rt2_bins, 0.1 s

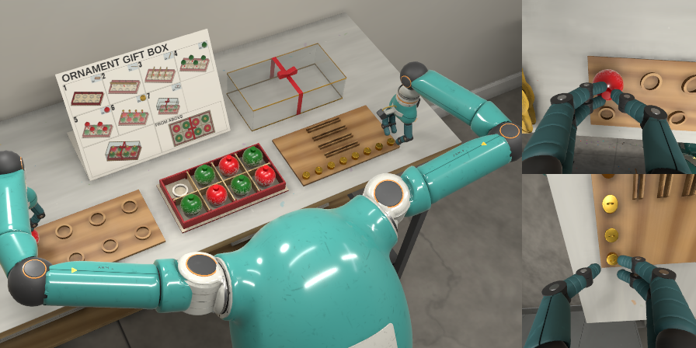R 373 -501 50, 2 0 -100, 100 -1 2, 23, tips 0 -21 145, 12 20 146, -12 19 146. L 494 508 80, 0 3 -100, 0 -100 -3, 5, tips 0 11 145, 12 -11 146, -12 -12 146. Base. Camera -585 524 1543, 53 -33 -79, -47 -88 5

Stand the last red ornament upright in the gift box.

0 128 128 128 128 128 128 209 128 128 128 128 128 128 128 128 128 128 127 132 128 128 128 255 128 128 128 128 128 128 128 128 128 128 128 128
